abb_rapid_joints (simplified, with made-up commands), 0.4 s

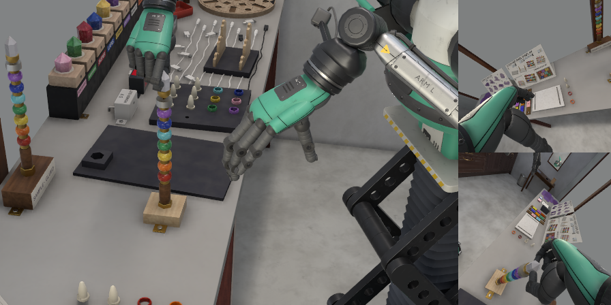R joints 109 49 -101 91 118 -58 -30, 529 -127 1099, 0 -1 -100, 40 92 -1, 6, tips 18 31 107, 18 61 108, 6 44 67, -10 40 59, -21 40 54. L joints 86 74 -57 127 76 -89 49, 432 250 1174, 0 0 -100, -100 0 0, 96, tips 15 12 123, 21 -106 124, 4 -106 125, -13 -107 122, -28 -104 102. Torso joints 313. Base. Camera 712 1075 1751, -21 -81 -55, -97 23 4
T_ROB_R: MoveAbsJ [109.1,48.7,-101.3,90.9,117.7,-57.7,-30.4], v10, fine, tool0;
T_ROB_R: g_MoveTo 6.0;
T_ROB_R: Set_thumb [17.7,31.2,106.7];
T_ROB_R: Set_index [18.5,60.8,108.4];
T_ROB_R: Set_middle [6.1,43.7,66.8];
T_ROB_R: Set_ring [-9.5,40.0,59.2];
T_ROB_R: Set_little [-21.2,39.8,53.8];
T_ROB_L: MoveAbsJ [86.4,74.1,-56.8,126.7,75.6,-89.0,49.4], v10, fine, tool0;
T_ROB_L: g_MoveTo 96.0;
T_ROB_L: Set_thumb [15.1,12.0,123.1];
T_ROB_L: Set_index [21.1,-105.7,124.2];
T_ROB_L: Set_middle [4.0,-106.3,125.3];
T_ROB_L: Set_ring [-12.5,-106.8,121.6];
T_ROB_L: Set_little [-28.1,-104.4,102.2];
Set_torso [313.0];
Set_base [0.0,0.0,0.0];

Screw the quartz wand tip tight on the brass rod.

T_ROB_R: MoveAbsJ [122.9,49.3,-114.9,107.3,85.4,-51.9,38.2], v200, fine, tool0;
T_ROB_R: g_MoveTo 0.0;
T_ROB_R: Set_thumb [18.5,39.7,102.9];
T_ROB_R: Set_index [20.0,50.9,103.4];
T_ROB_R: Set_middle [6.1,44.7,63.1];
T_ROB_R: Set_ring [-10.5,41.7,56.5];
T_ROB_R: Set_little [-21.3,41.1,51.3];
T_ROB_L: MoveAbsJ [86.7,74.0,-56.6,126.6,75.7,-89.3,49.3], v10, fine, tool0;
Set_torso [311.4];
Set_base [0.0,-0.1,0.0];
